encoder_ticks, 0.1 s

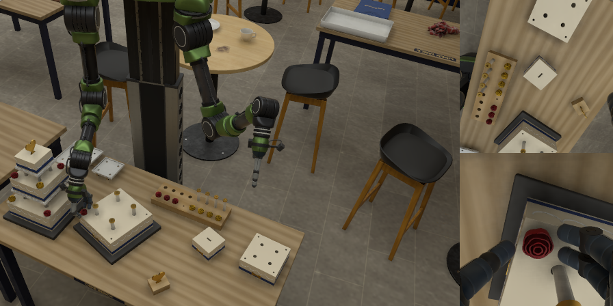R joints -12 -4 89 -14 -48 -151, 495 -139 845, -1 8 -100, -99 17 2, 38, tips 0 -28 146, 12 27 147, -12 27 147. L joints 49 23 116 29 -107 151, 439 550 1194, 0 0 -100, 100 4 0, 126, tips 0 75 145, 12 -74 147, -12 -74 147. Torso joints 768. Base. Camera 1623 569 2293, -75 -8 -66, -17 98 7
1907,2007,3064,1889,1496,333,38,0,-28,146,12,27,147,-12,27,147,2602,2315,3373,2381,825,3765,126,0,75,145,12,-74,147,-12,-74,147,768,0,0,2048

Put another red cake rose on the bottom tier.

1883,1983,3158,1873,1425,349,38,0,-28,146,12,27,146,-12,27,147,2602,2315,3374,2382,825,3765,126,0,75,145,12,-74,147,-12,-74,147,768,0,0,2048
